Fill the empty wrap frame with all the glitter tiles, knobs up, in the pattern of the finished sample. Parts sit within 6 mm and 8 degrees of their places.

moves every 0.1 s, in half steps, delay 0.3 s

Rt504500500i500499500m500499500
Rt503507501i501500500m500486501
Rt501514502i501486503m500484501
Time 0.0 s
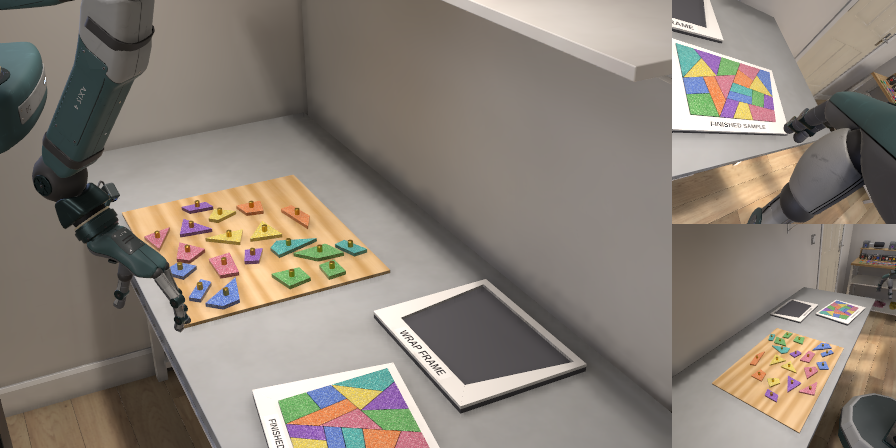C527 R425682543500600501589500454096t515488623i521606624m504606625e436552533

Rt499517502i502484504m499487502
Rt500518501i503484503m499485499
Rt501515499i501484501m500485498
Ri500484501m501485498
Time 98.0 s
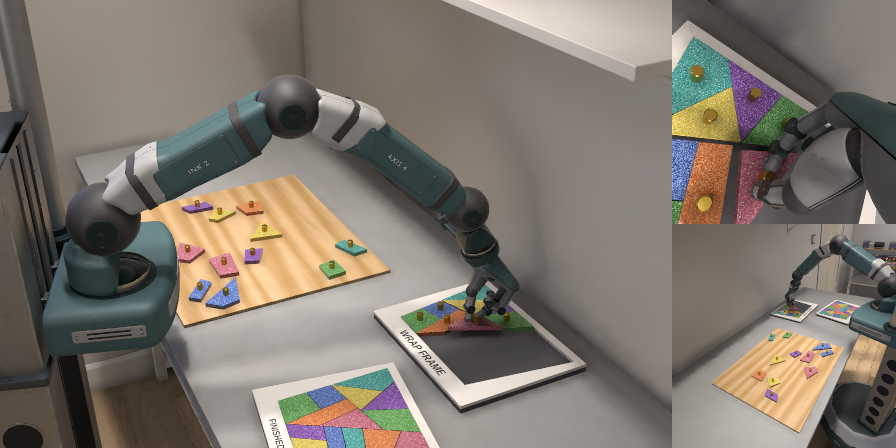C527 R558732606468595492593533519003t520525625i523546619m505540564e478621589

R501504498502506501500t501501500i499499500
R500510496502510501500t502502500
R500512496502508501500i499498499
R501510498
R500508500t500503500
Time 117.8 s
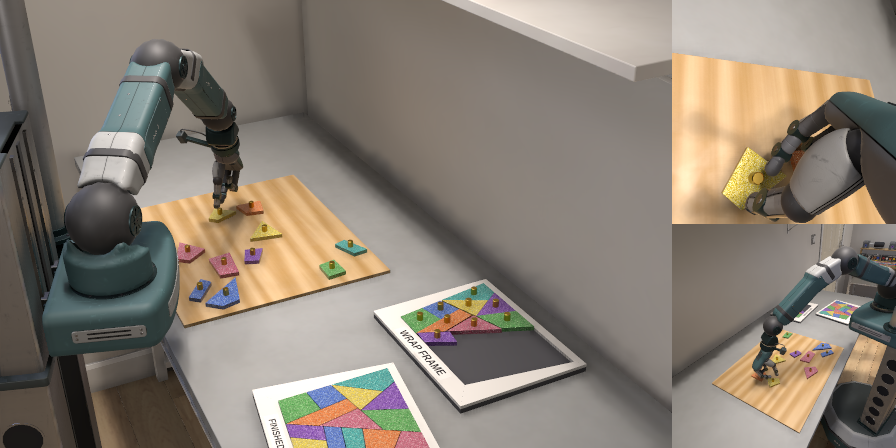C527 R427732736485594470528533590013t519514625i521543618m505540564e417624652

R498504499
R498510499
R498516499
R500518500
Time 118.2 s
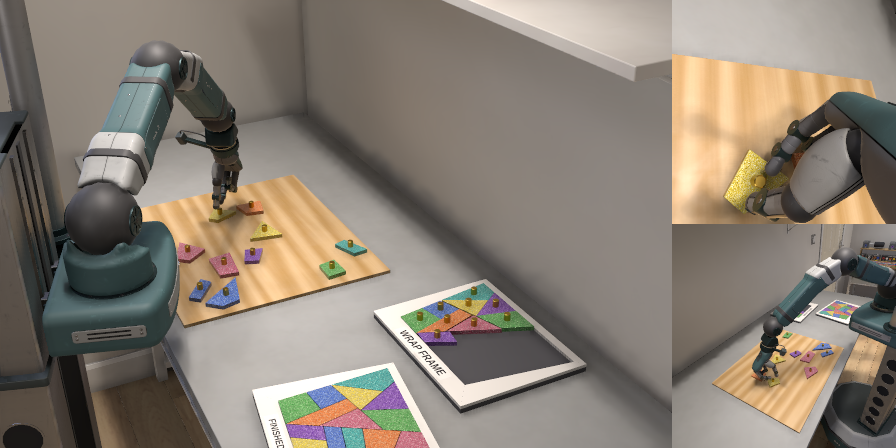C527 R426732736485594470528533590013t519514625i521543618m505540564e417624652

R500516500
R500510500
hold
hold
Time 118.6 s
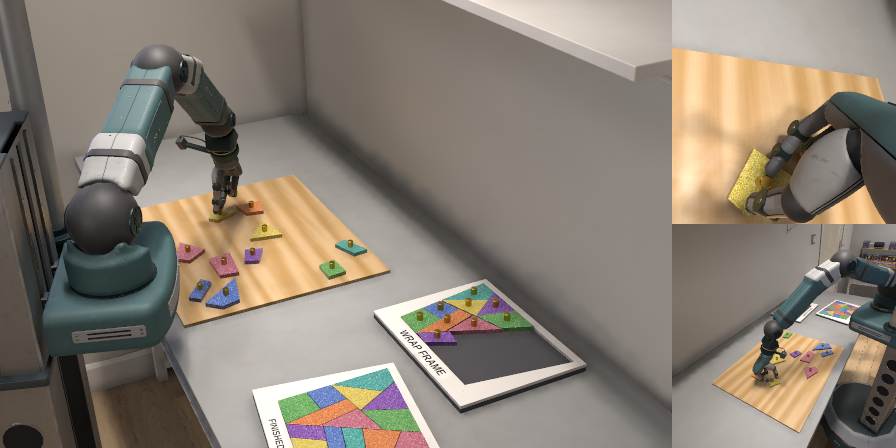C527 R426735736485594470528533590013t519514625i521543618m505540564e417626653

hold
Rt500508500i499498499
hold
Rt500508500
Rt500509499
Rt500510499i500500499
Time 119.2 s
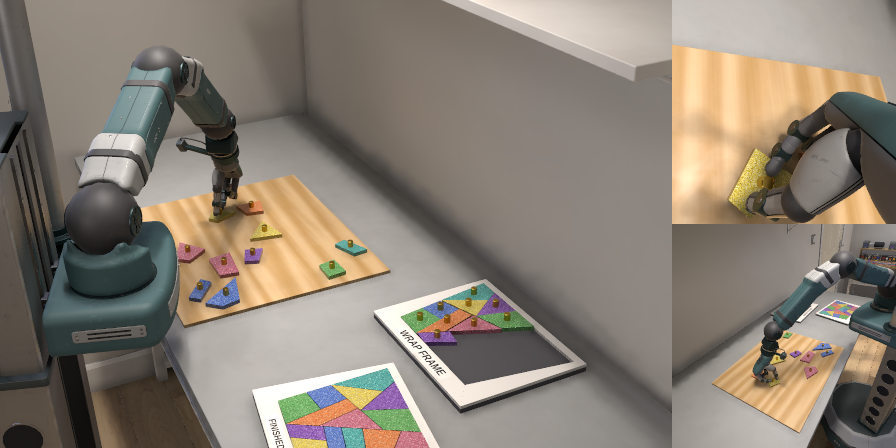C527 R426736736485594470528533590011t519515625i521543618m505540564e417627653

Rt501510498
Rt502510498
Ri499496497
hold
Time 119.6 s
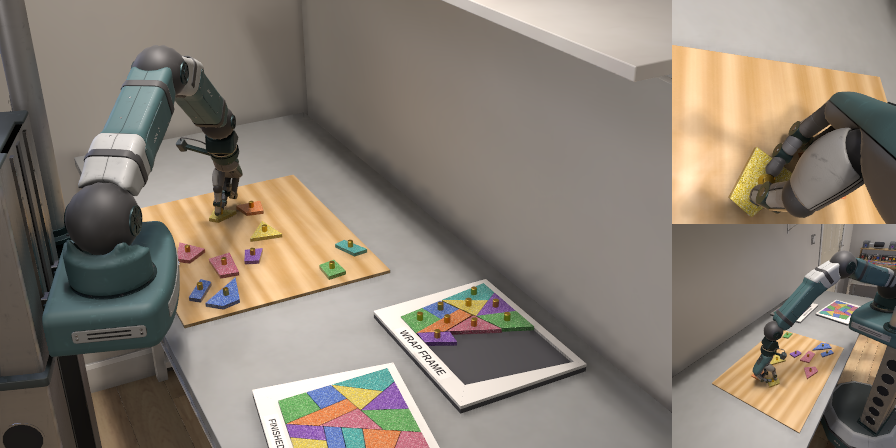C527 R426736736485594470528533590005t519522625i521543618m505540564e417626653

hold
R505488493500504500500
R513472483499510502500
R533452463498524506500
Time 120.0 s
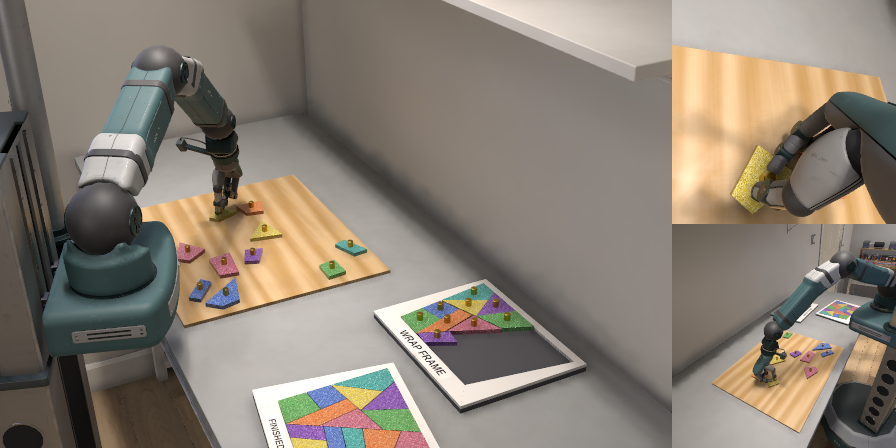C527 R426736736485594470528533590004t519524625i520545618m505540564e417626653

R555444439494542511500
R574456415493558514500
R588476396492570516500
R593492387490576515500
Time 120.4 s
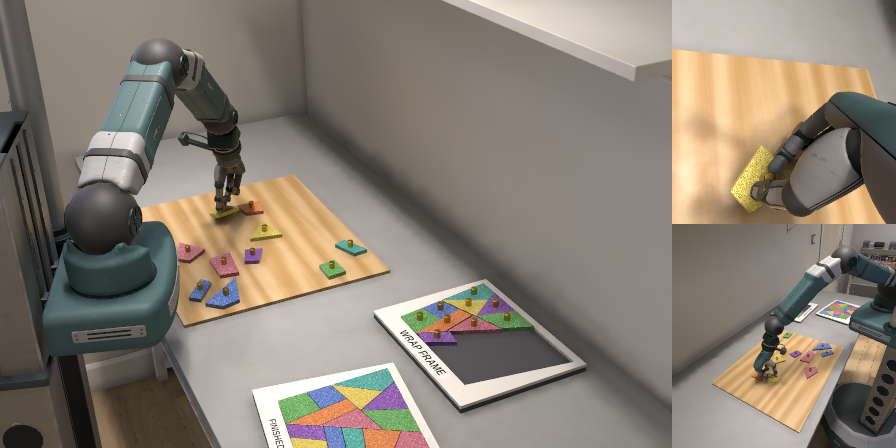C527 R429731732481594471535534587004t520524625i519545618m505540564e418621650

R594498384490578515500
R593502383490580515500
R591502382491582514500
R589502382491582514500
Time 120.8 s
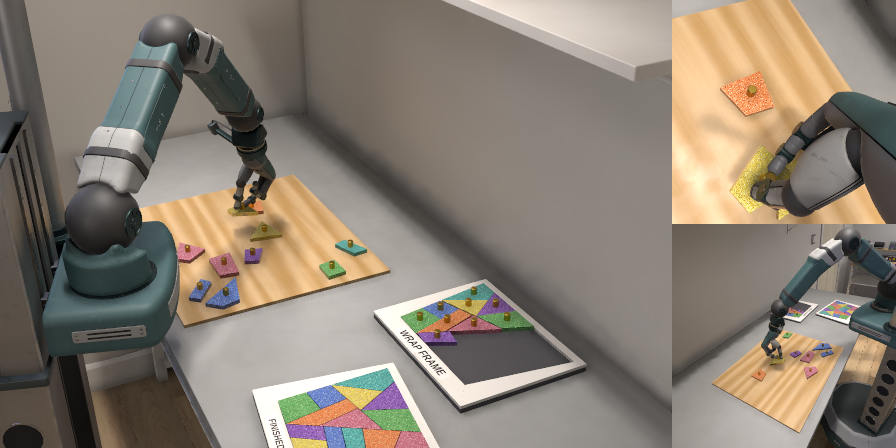C527 R445725713459589481567543560004t520524625i519545618m505540564e426608639

R586504378491584514500
R583504379491584512500
R580502382491584512500
R577500384491586512500
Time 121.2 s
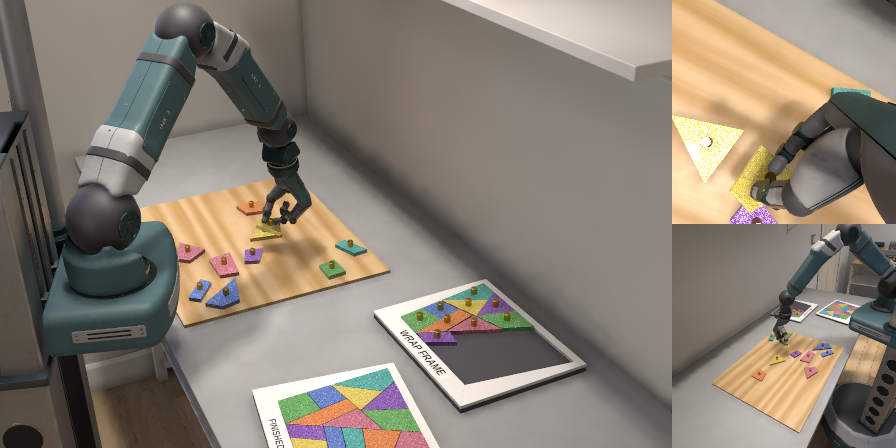C527 R462725690445584505583554512004t520524625i519545618m505540564e436601629

R575500385491586512500
R574502387490584509500
R573500389490584509500
R571500394490584509500
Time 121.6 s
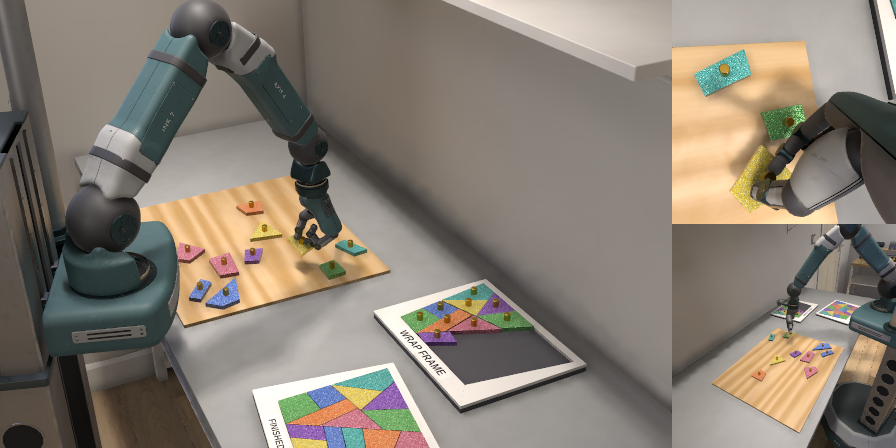C527 R479725666450580533569560460004t520524625i519545618m505540564e444597617

R568498397490584509500
R567498399488584510500
R569498402488582510500
R571498407488580510500
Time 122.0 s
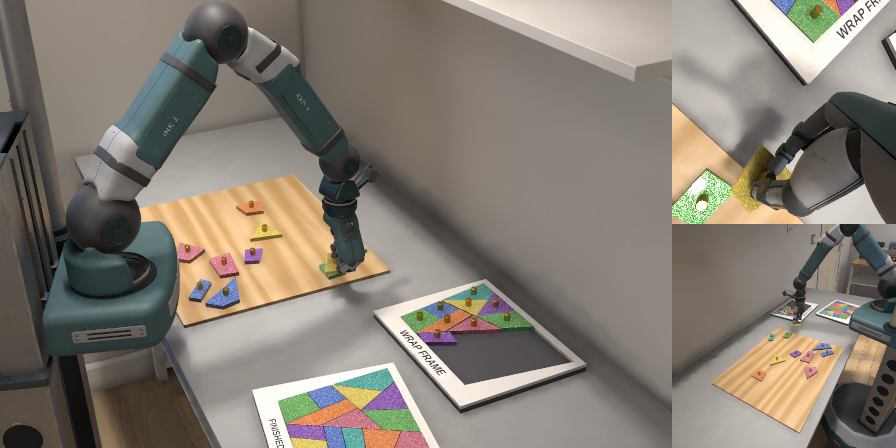C527 R495725644471580552529559425004t520524625i519545618m505540564e451596607

R572500409486580508500
R574498410486578510500
R575498413486576510500
R576498415484574509500
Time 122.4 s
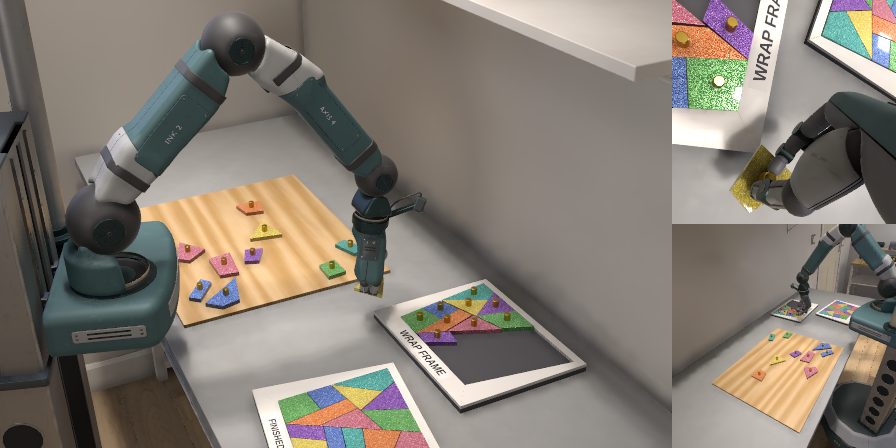C527 R510725623498584554477552418004t520524625i519545618m505540564e459599597

R573502418484570509500
R565518428485560507500
R555534444487548506500
R536536466492532505500
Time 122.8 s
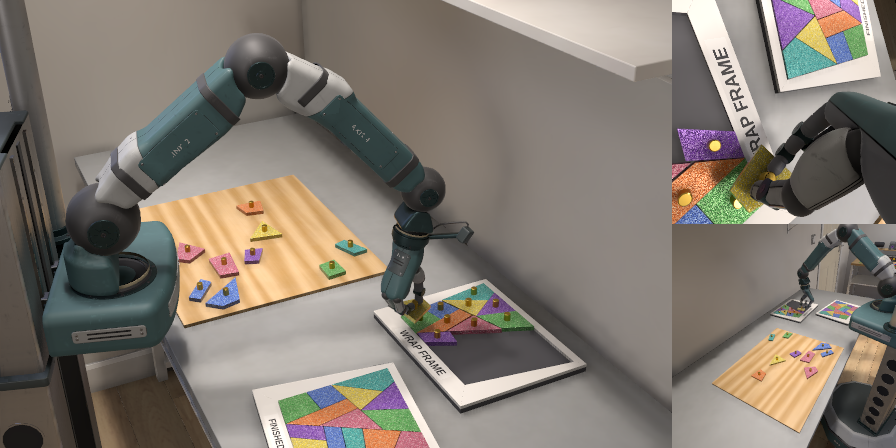C527 R527724603519590540433541439004t520524625i519545618m505540564e468606589

R516528485495516502500
R506514496
hold
hold
